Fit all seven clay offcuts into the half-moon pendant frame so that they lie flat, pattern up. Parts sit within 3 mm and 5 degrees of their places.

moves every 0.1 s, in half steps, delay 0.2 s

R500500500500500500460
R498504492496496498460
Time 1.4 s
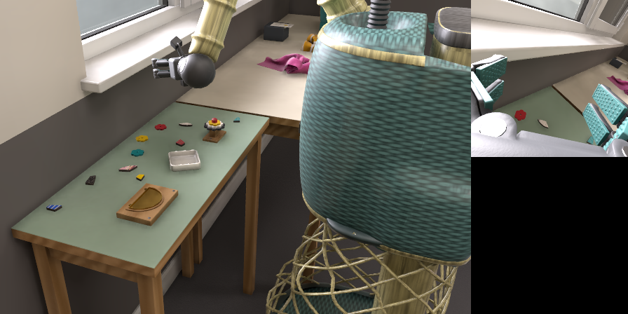C529 R458610585465523591593497536112e524495578

R492510478490492496460
R486520464484486494460
R482528454478480490475
R480534448474478488500
R478536446474478486500
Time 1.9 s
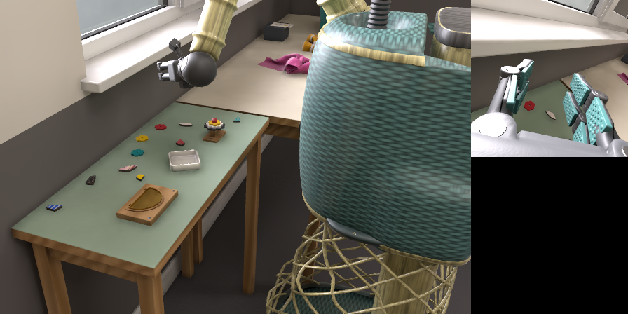C529 R456614579459532585590497544046e524495581

R478538444476478484500
R478538444476478484500
R476542444476476484500
R476544446476476482500
R474546444476476482500
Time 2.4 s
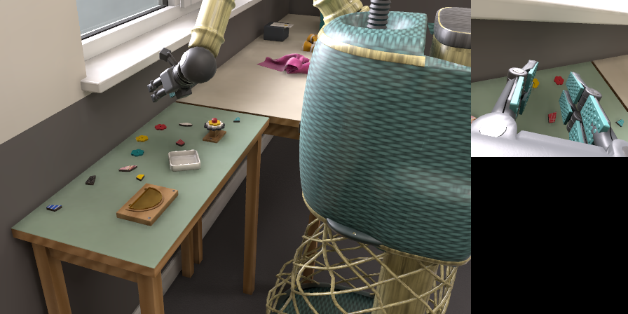C529 R450624564450556566579497562044e520499593

R474548442478478480500
R474550442478478480500
R474550442480476478500
R474552442482476478500
R474552440482476478500
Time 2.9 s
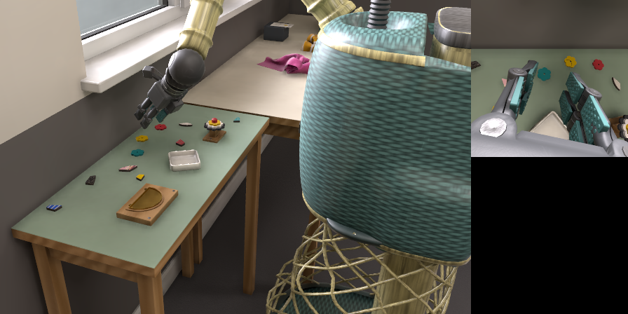C529 R443637548451577542564498577044e511509603

R472556440482476476500
R472560440482478476500
R478556448486480478500
R484548462490484484500
R490534476494490490500
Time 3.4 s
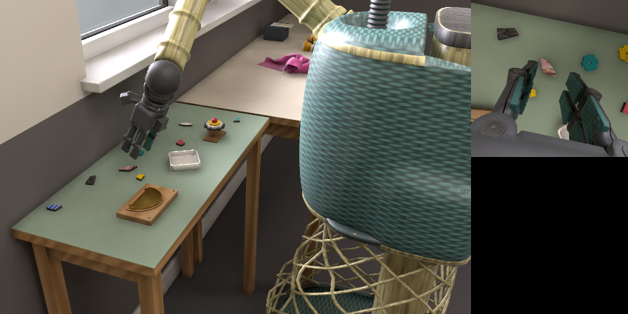C529 R436652532464591519546499589044e497525609

R496522488
R498510496
hold
hold
R502516500500500500487
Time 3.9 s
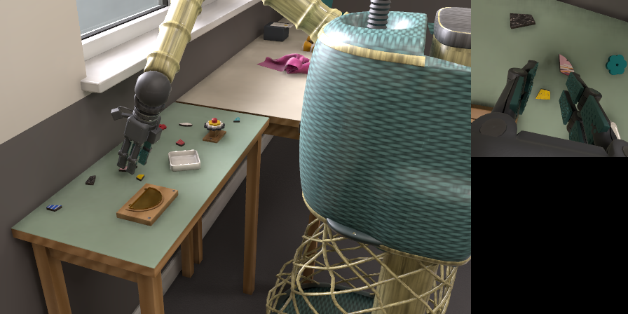C529 R434659527469594514540500592044e491534609

R504530498
R504528498500500498500
R500516500
R500506502
R500502500
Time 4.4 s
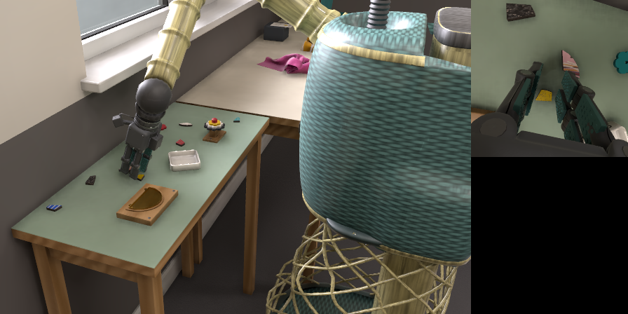C529 R435664527470594514540499592031e489536608

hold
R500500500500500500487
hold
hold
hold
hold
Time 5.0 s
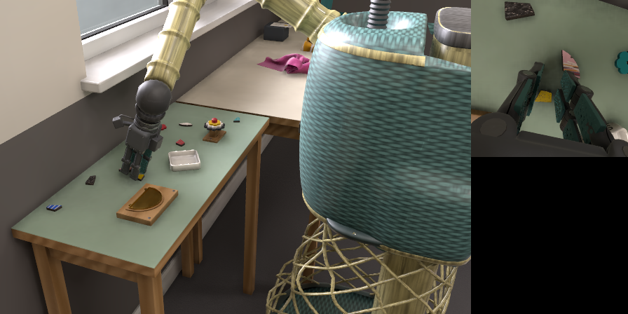C529 R435664527470594514540499592021e489537608

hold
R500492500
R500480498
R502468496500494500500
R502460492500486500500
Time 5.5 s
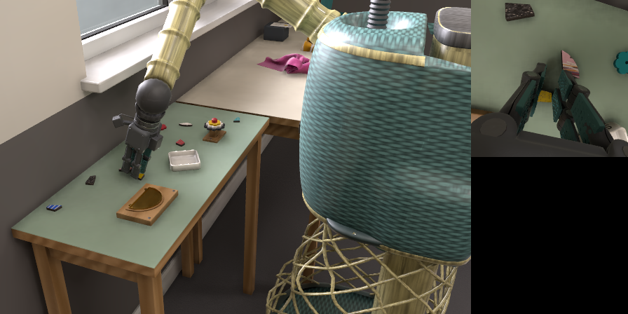C529 R435663527470594514540499592021e489536608

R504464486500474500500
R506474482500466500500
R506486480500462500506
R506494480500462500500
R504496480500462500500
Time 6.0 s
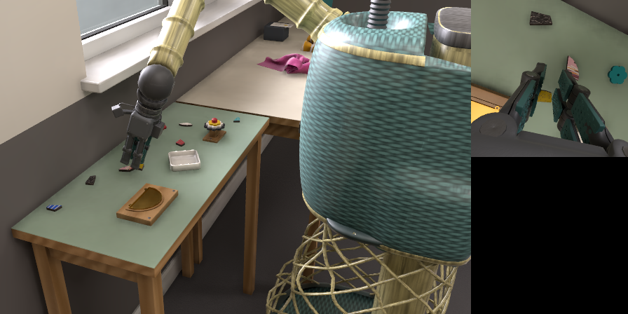C529 R436655524467594507520499598021e493533612

R504496480500462500500
R506498480498462500500
R508498480500462500500
R508498480500462500500
R510498480500462500500
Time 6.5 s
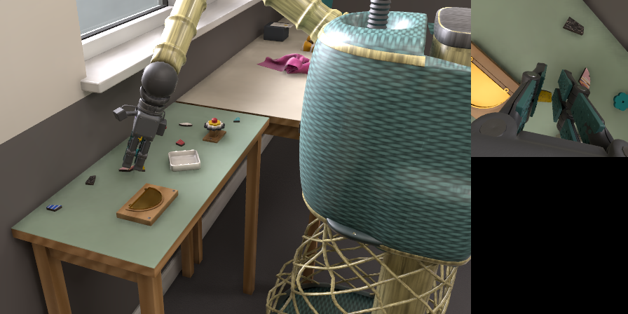C529 R437654519467594494483500599021e493536617

R510498482498462500500
R508498482498464500500
R508498480500462500500
R510498480500462500500
R510498482500462500500
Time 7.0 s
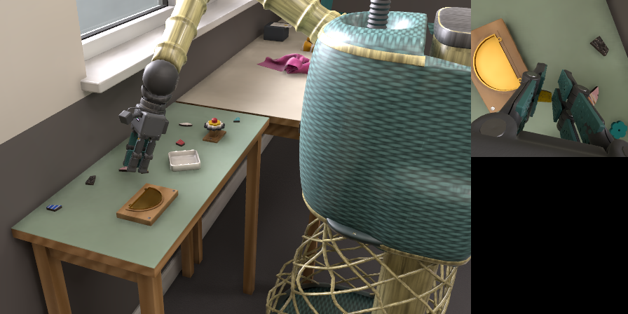C529 R440653513471594482449500586021e492540623

R510496482500462500500
R510498482500462500500
R510498482500462500500
R510498482500464500500
R510498484500464500500
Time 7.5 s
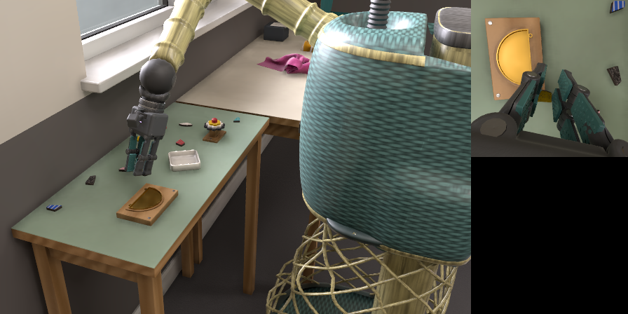C529 R443652508479594473421500562021e491547627

R512498484500462500500
R512498484500462500500
R512498484500462500500
R512498482500462500500
R512498484500462500500
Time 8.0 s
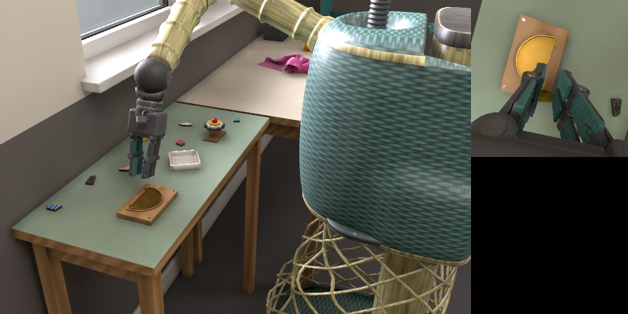C529 R446652503490594467405500530021e488555630

R512498484500462500500
R512498486500462500500
R512498486500462500500
R512498486500462500500
R512498486500462500500
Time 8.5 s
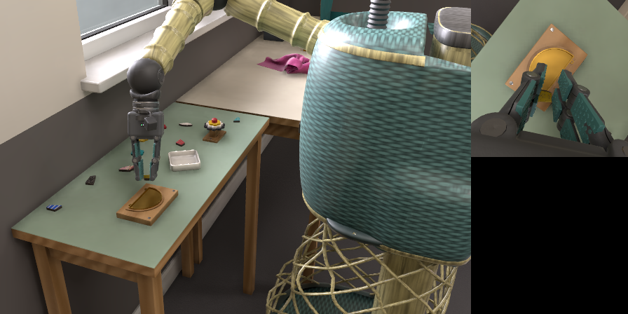C529 R449651499502594466400500494021e484565630

R510498486500464500500
R512498486500464500500
R512498488502462500500
R512498488502462500500
R510498488500462498500
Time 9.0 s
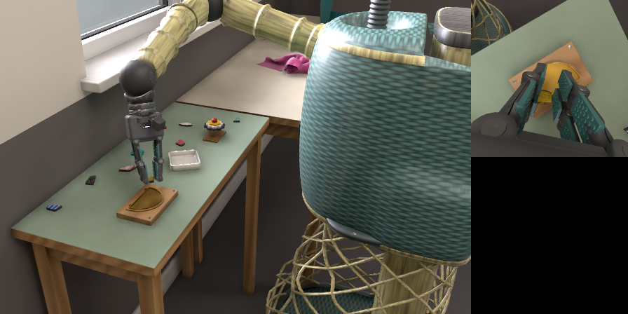C529 R452650496514594468409499459021e481573628

R512498488500462498500
R510498490500462500500
R510498490500462500500
R510500488502464500500
R510502488502464500500
